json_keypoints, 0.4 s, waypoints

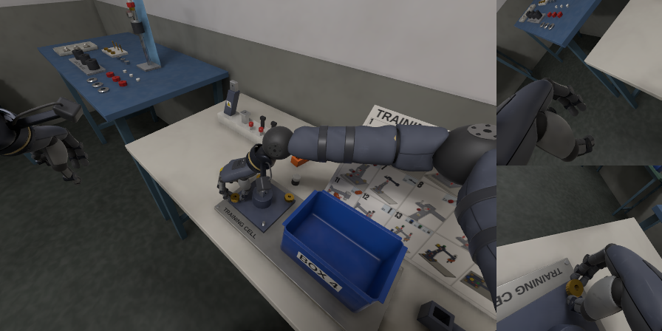R 496 53 43, 0 -1 -100, 15 99 -1, 20, tips 15 29 124, 24 64 126, 6 63 125, -9 41 57, -22 42 51. L 430 379 204, 1 0 -100, -91 -42 -1, 38, tips 15 -20 124, 24 -73 125, 6 -73 125, -10 -40 66, -22 -39 60. Base. Head 2 44. Camera 131 3 522, 72 3 -70, 4 -100 0
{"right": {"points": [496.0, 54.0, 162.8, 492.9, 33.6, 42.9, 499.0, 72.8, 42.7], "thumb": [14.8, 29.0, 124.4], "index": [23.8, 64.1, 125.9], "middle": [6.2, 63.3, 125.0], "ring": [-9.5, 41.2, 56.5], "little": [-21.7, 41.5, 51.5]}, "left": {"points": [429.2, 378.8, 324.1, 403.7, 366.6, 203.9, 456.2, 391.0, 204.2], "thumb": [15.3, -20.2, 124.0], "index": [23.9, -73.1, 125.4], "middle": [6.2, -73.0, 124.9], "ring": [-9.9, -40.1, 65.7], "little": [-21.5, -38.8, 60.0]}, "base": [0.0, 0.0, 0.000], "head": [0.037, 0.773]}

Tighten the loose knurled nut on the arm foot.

{"right": {"points": [496.4, 54.5, 161.4, 487.9, 43.8, 41.5, 504.1, 64.0, 41.4], "thumb": [16.8, 46.3, 119.2], "index": [21.9, 53.6, 122.8], "middle": [6.1, 57.2, 122.9], "ring": [-9.5, 41.3, 56.4], "little": [-21.4, 41.5, 51.3]}, "left": {"points": [429.8, 379.1, 322.9, 403.8, 366.9, 202.8, 456.7, 391.3, 203.0], "thumb": [15.2, -20.3, 124.0], "index": [23.8, -72.4, 125.4], "middle": [6.2, -73.9, 124.9], "ring": [-9.9, -40.0, 65.8], "little": [-21.1, -38.8, 59.5]}}
